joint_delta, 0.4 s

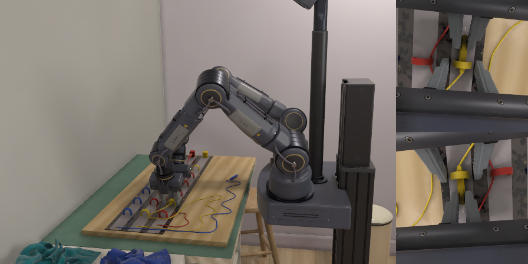R joints -12 61 22 87 -31 36 -40, 481 106 841, 1 37 -93, 100 -2 0, 10. L joints 10 43 7 99 -4 38 -92, 482 149 843, 0 -38 -92, -100 2 -1, 41. Torso joints 507. Base. Camera 64 1595 1478, 20 -95 -25, -98 -20 -3

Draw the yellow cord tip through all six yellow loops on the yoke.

R538475504536499493477491 L457513494504496482543500 B500500500
